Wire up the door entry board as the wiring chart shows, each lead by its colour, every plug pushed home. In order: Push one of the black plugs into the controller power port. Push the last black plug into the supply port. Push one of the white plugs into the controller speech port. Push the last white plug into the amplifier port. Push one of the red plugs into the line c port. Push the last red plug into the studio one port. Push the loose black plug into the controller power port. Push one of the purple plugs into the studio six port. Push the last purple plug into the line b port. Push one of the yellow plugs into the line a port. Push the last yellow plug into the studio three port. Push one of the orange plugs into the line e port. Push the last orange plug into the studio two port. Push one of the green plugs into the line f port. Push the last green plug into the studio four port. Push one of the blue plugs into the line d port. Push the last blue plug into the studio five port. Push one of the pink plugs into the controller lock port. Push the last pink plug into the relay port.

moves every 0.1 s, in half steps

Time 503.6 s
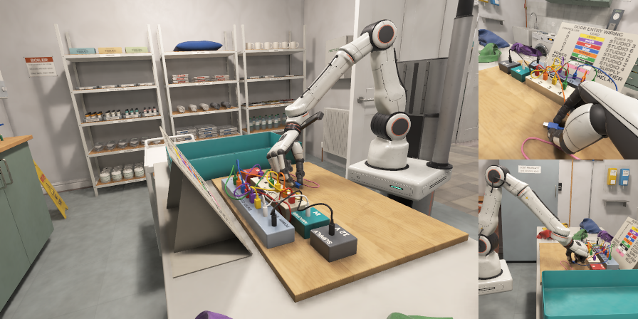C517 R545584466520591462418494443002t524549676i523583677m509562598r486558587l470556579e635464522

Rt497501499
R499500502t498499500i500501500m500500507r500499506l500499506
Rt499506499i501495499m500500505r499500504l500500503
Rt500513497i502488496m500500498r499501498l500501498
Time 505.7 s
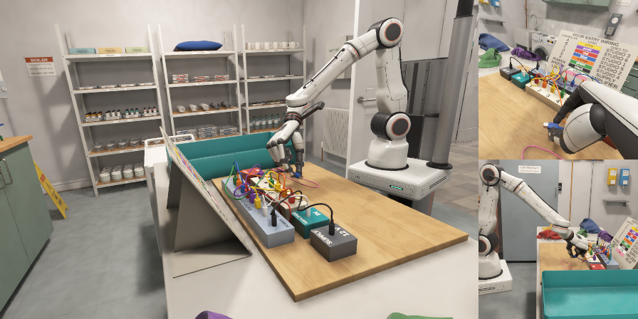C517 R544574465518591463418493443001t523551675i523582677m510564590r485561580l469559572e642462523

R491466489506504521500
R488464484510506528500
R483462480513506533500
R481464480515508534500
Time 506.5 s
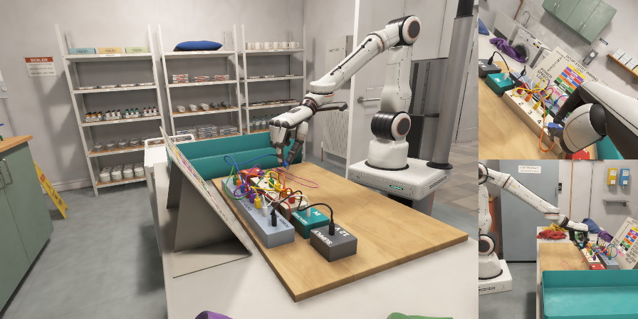C517 R534560459473595486421469448001t523551675i523582677m510564590r485561580l469559572e659461526

R481478481525512527500
R481478481528514523500
R479480481532516518500
R479486481535516515500
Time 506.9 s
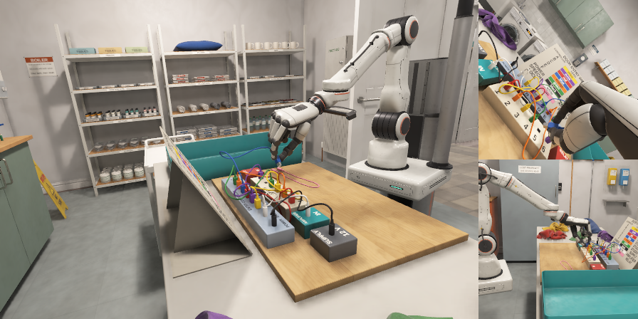C517 R529556457457590510420467449001t523551675i523582677m510564590r485561580l469559572e656461524

R479492481538516514500
R479496479538516512500
R481500480539518510500
R481506480541520509500
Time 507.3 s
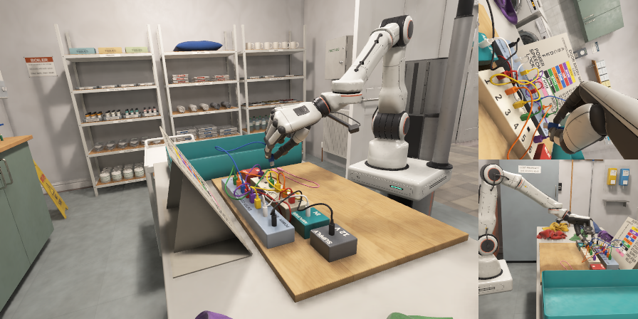C517 R524554454453579540416475452001t523551675i523582677m510564590r485561580l469559572e645462514

R481510480542520507500t502515496
R483516480539518504500
R486520483535516502500
R491530487529512502500
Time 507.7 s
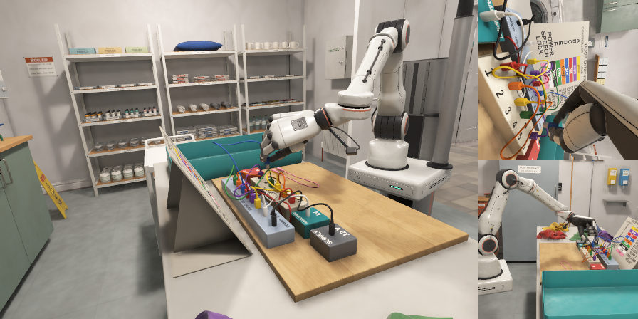C517 R521557451459562567410486458001t524551676i523582677m510564590r485561580l469559572e634469496

R494536492520510504500
R497536497510506503500
R500534500506502502500
R499526502
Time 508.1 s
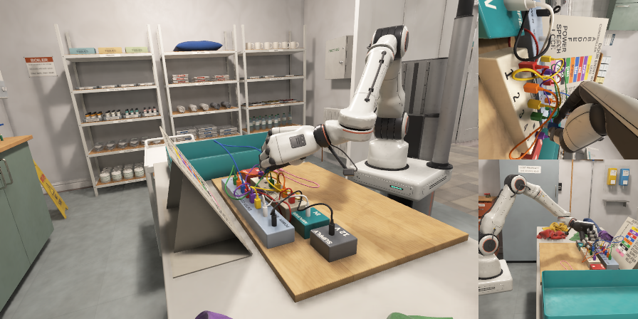C517 R521564450462554575408489462001t524551676i523582677m510564590r485561580l469559572e628474487

R499518502
R499508502
Rt499516495i502485495
R501498502
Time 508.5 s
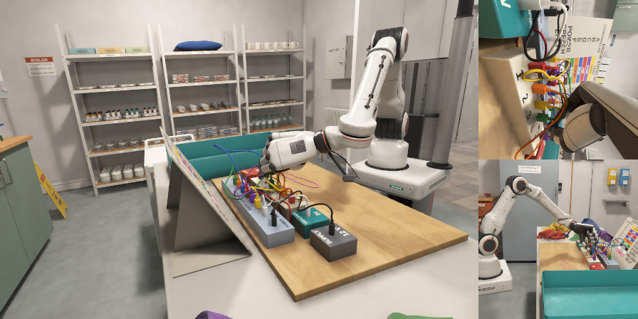C517 R520567450462554575408489462001t524551676i523582677m510564590r485561580l469559572e627475486

hold
hold
hold
hold
R500500508498500499500
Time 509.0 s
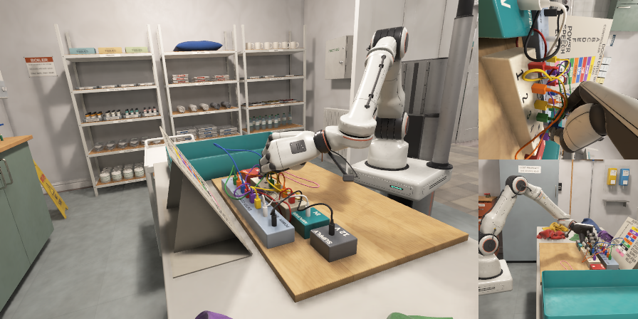C517 R521567450462554575408489462000t523551676i523582677m510564590r485561580l469559572e627475486

R498504512
R498506514497502497500
R498508512497502497500
hold
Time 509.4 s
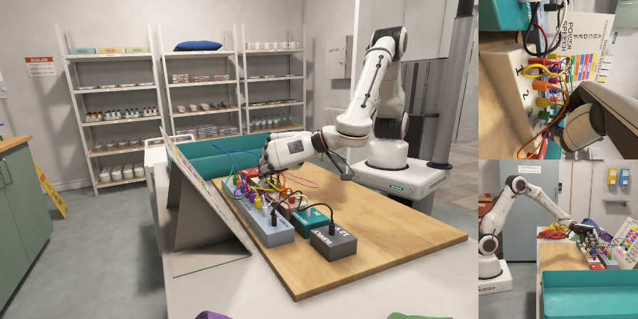C517 R520568452464556574408489463000t523551676i523582677m510564590r485561580l469559572e627475487

hold
hold
R501500502
hold
R501500502
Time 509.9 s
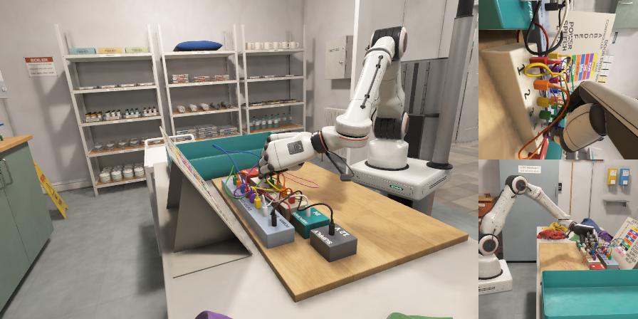C517 R520569453463556574408489463000t523551676i523582677m510564590r485561580l469559572e627475487

R501500502
R501502502
R501504502
R501504502
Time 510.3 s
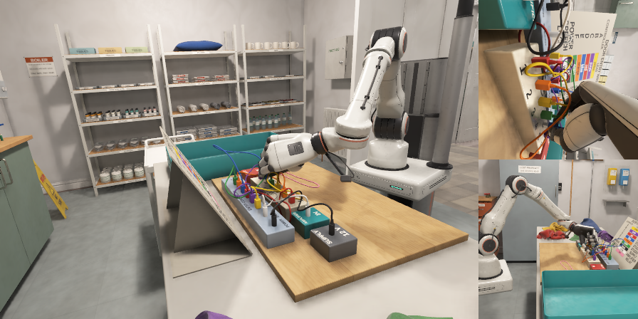C517 R520569453464556574408489463000t523551676i523582677m510564590r485561580l469559572e627475487

R501504502
R501504502
R501506502
R501504502501500498500
